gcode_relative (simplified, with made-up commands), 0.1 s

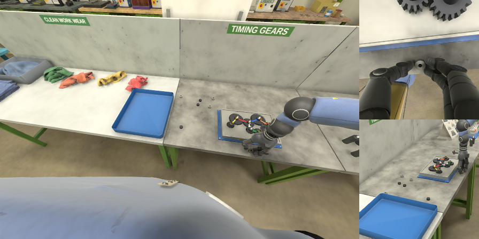R 532 -283 15, 0 1 -100, 3 -100 -1, 25, tips 0 -25 176, 15 23 178, -15 23 178. Base. Camera 124 19 707, 55 21 -81, 35 -93 -1

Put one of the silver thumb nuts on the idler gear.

G91 G1 X0.0 Y0.0 Z0.0 A0.0 B0.0 C0.0 S17.4
M100 (thumb) 0.0 1.5 0.0
M100 (index) 0.0 -1.1 0.0
M100 (middle) 0.0 -1.8 0.0
